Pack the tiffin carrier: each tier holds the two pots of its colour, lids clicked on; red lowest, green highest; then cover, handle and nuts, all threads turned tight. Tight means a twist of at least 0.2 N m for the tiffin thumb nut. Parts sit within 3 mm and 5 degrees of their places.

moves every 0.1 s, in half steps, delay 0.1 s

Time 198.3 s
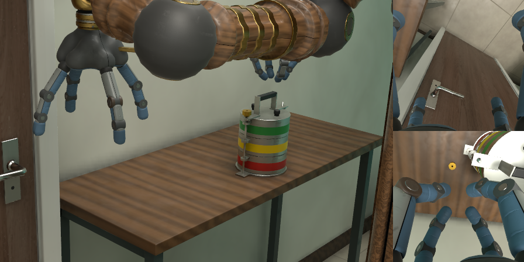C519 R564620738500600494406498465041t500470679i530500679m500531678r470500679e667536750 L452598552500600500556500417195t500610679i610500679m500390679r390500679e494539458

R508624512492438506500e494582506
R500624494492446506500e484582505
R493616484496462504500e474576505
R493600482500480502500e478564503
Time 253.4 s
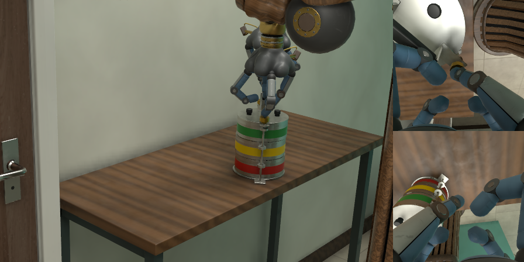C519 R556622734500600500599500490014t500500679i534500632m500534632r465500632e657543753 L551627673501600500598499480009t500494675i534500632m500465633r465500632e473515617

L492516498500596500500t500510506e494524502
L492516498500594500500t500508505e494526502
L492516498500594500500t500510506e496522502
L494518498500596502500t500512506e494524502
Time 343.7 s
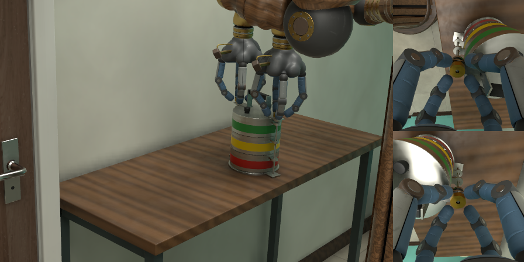C519 R536630722500600501494499600030t500475677i524500677m500525677r476500677e634565754 L560630686500600500400500494034t500527678i527500678m500473677r474500677e481524629

Rt500501502i500500503m500501503 Lt500492496i487500494m500513494r513500494
R500498496t500504500i497500501m500497501r503500501 Lt500498500i498500500m500502500r502500500
Rt500504500i495500500m500495500r505500500 Lt500497501i500500501m500502501r502500501
Rt500504498i494500497m500494497r505500497 Lt500499500i497500498m500502499r501500500
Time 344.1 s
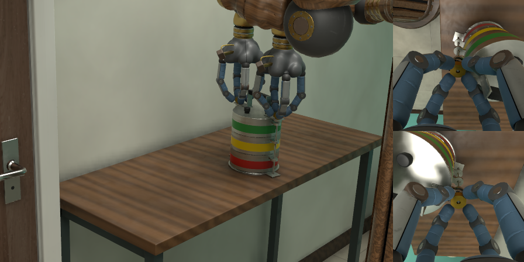C519 R536630722500600501488499599026t500478679i523500679m500524679r477500679e634564754 L560630686500600500401500488022t500521677i521500677m500479677r480500676e481524629

Rt500512493i482500490m500483490r517500490 Lt500491494i483500490m500516491r515500491
R500500498500502500500t500517489i476500484m500477485r523500485 L502502498t500487490i478500486m500522486r521500486
R500504498500506500500t500516491i478500486m500479487r521500487 L502506498500506500500t500488492r519500488
R500508498500514500500t500518490i475500484m500476485r524500485 L500510498500514500500t500487492i479499487
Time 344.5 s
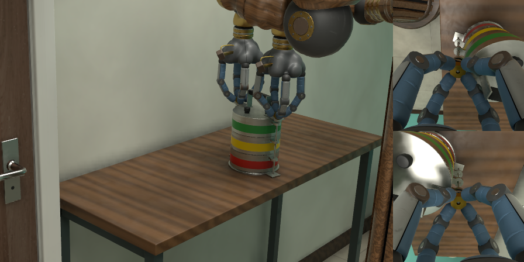C519 R536631722500600500488500599018t500481678i519500678m500519677r481500677e634564754 L560630686500600500401500488019t500519676i520500676m500480676r482500676e481524629

R500508498500526500500t500520488i472500482m500473483r527500483 L500510498500524500500t500485492i476499486m500523486r521499487e500508502
R500508498500536500500t500521486i469501479m499470480r529499480 L500510498500534500500t500483489i473500483m501525483r524499484e500508502
R500508498500542500500m497470480r529497481 L500510498500542500500t500482489m502526483r526498483e496512500
R500508498500544500500 L500508500500544500500i473503483m504526483e496514500
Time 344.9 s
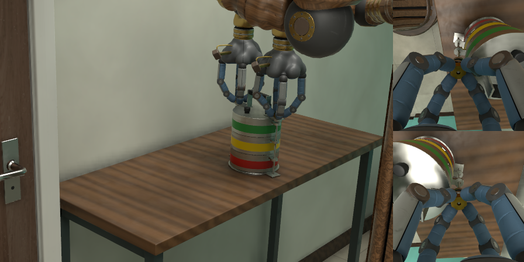C519 R536631722500600500506500600017t500482677i519498677m503519677r482503676e634566754 L561631686500600500400500506018t500519676i519498675m497481675r482502675e481525629

R500508500500544500500i469505479m493470480r527493482 L500508500500544500500r526495483e496514500
R498506500500542500500t500521487i468507479m491470480 L500508500500542500500i474507483m508526483r526493483e496512500
R498506500500538498500i468509479m489470481r526489483 L500508500500538500500e496512500
R500506500500532498500i470511479m488471480r527487482 L502508500500532500500i475512484m512526483r525490483e496512500
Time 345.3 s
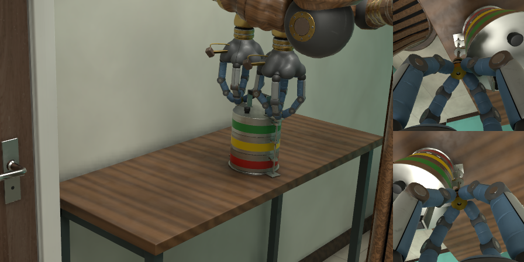C519 R536631722500600500540500592017t500482677i517494676m507518676r483507676e634569753 L560631686500600500408500540017t500519676i518494675m493482675r483506675e481526629

R502506498500520500500i472513480m487472481r528485481 L500508498500518500500e498506500
Rt501522486i473516481r529483481 L500506496500508500500i473516483m513525484r523487485
Rt501522486m486473482r529482481 Li473517482m514525484r522486486
Rt501522486i473518481m485473482r529481480 Lt499482489i473518482r522484486
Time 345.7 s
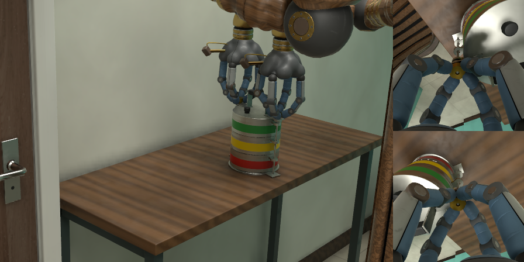C519 R535631722500600500550500587016t500481677i516493676m507517676r482507676e634569753 L561631686500600500414500550016t500518676i519493675m493483674r484506674e481526629

Rt501522486i473519481r529479480 Lt499482489i472519482m515524484r522484485
Rt501523485i473520481m484473481r529478479 Lt499482488i472520481m516524484r522483485
R502504496502500500500 Lt499482489i472521481r522482485
R502498496502488500500t501523485i473522481m483473481r530477479 L498498496t499482489i472522481m517524484r522481485
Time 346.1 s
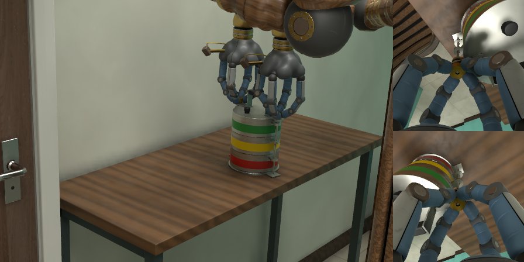C519 R535631722500600500549500587016t500481677i516493676m506517676r481507676e634569753 L561631686500600500413500550016t500518676i519493675m494483675r484506674e481526629

R504492496500476500500t501517490i478514486m491477486r525484484 L498492496t499486491i476515485m509520487r518488488
R504492496500482500500t500506497i493504496m496492496r509496496 L500492496t500495497i492504496m504507497r506496497
Rt500499500i500497500m503499500r501502500 L502492498502502500500t500501500i499500500m499500500r500501500
Ri501498499m503500499r501502499 Lt500501500i500500499m499499500r499500500
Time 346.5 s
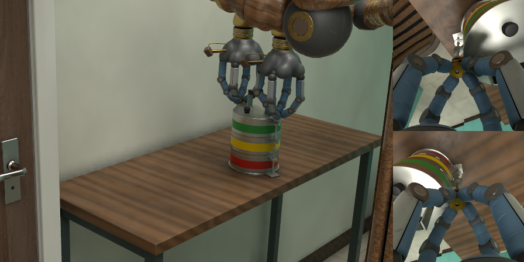C519 R536631723500600501538499593019t500481678i517495676m503519677r479505677e634568754 L560631686500600499413500550018t500519676i521493676m495482675r484506674e481526629

Rt500499499i502498499m502501499r500501499 Lt500502500i500500499m500499499r498500500
R500496496t500498499i502499499m501501498r499500499 Lt500502500i501501499m500498499r497500500
Rt500494500i507501500m499505499r495498500 Lt500502499i501501499m500497499
Rt500493501i508504502m496507501r492495501 Lt500502499m500498500r498500500
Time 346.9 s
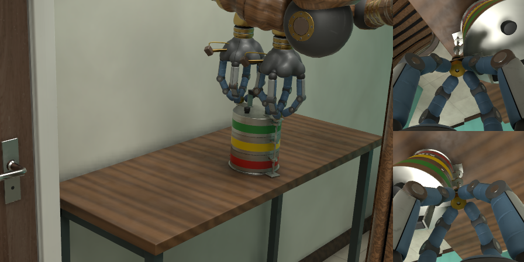C519 R536630722500600501538500592023t500478677i519493676m506521676r478507677e634568754 L561630686500600500414500550022t500522676i523493676m494480675r481506675e481526629

Ri508505502m495507502r493495501
Rt500497501i505505502r496496501 L500500496
Rm498502501r499498501
Rm499501501
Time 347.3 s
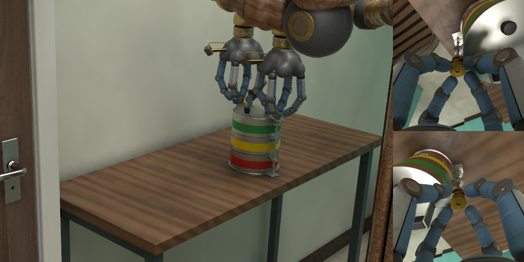C519 R536630722500600501538500592037t500472678i528499678m501528678r471501678e634568754 L560630686500600500414500551025t500523675i523493676m494478675r480506675e481526629

Ri501501501m499501501r500499501
Lt500500501
hold
R502498496500496500500e496494500 L500498498500494500500
R502498498500476500500e500488502 L500498496500462500500t500499500
R502498498498454500500i499500500r501500500 L498500496500428500500t500505502i506507503m506493504r492494504e502494500
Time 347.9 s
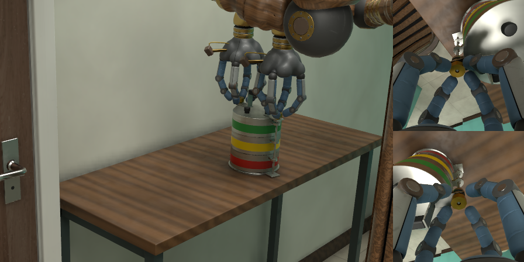C519 R536630722500600500535500594038t500471679i529500679m500529679r471500679e634567754 L560630686500600500411500545025t500523676i523493676m494478675r480506675e481526629

R502498498498440498500t500503499i494500498m500495498r506500498 L500500496500418500500i505507503m506494504
R500498498500436500500t500502500i497500500m500498500r503500500 L500498496500428500500t500502502i503505502m505496503r496495503e502494500
R500500498500458500500t500507500i495500500m500493500r505500500 L500498496500458500500t500493501i494501501m502503501r502498501
Rt500506501i496500501m500492501r504500501 L500498496500486500500t500491501i491500501
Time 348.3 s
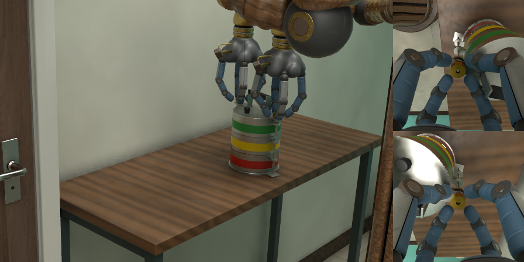C519 R536630723500600500492500600034t500473678i526500678m500527678r474500678e635565754 L560630686500600500400500492034t500527678i527500678m500473679r474501678e481524629

R500498496t500504500i495500500m500495500r505500500 Lt500495500i496500500m500505500r504500500
Rt500504500i495500500m500495500r505500500 Lt500497500i495500500m500505500r504500501
Rt500505497i492500496m500492496r508500496 Lt500500499i499500499m500505500r504500500
Rt500512494i484500490m500482490r517500490 Lt500496498i494500497m500504498r504500498
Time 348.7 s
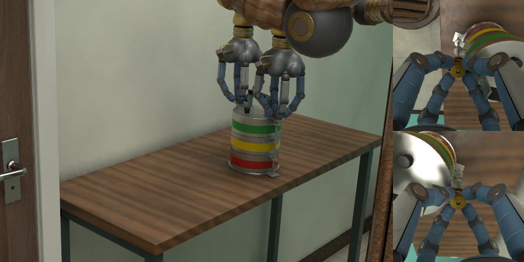C519 R536630723501600499489501599022t500479679i521500679m500521679r479500679e634565754 L560630686500600500401500489022t500520679i522500680m500478679r478500679e481523629

Rt500512493i483500489m500481488r519500489 Lt500489494i484500491m500514492r513500492
R500498496i485500491m500483490r516500491 L500500498t500483491i476500486m500521486r520500487
R500504496502506500500i484500491m500482490r517500490 L500506498502506500500i478500487r518500489
R500510496502514500500t500512493m500481489r518500489 L502512498502514500500t500484491i477500486m500522487r519501489
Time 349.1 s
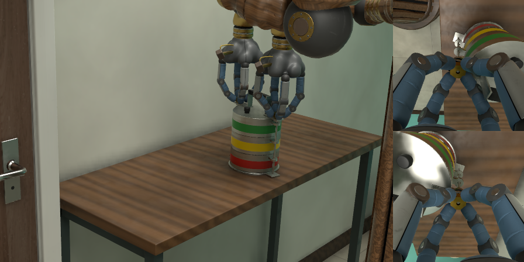C519 R536631723501600500491500600018t500481678i519500677m500519678r481500678e634565754 L560631686500600500400500491018t500518678i520500678m500480677r482500677e481524629

R500510496500524500500t500513493i482500490m500479488r520500489 L500510498500526500500
R500510498500534500500t500515491i478500487m499476485r523499486e500512498 L500510498500536500500i477501486e500512504
R500510498500542500500t500517489i474501483m498472481r526497483e500512498 L500510500500540500500t500484490i477502486m502522487r520499488e500510502
R500508498500546500500t500519488i473503482m496471480r527496482e500514498 L500510500500544498500t500483490i477504486m504522487r520497488e498514502
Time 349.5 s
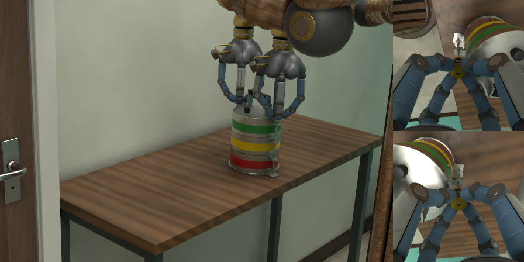C519 R536631723500600500511500599017t500482677i519498677m503519678r481503677e634566754 L560631686500600500401500512018t500518678i519497677m497481677r481502677e481525629

R500508498500544500500i472504481m495470480r527495482e498516498 L500508500500544498500e498512502
R498508498500542500500t500520487i470506480m492469479r528493481e498514498 L502508500500540500500t500482490i476508486m507524486r522494487
R498508498500538500500t500521487i470508480m490468478r528491481 L502508500500536500500m509525485
R498508498500532500500i470509480r528489481 L502508500500532498500i477512486m512524485r522491487
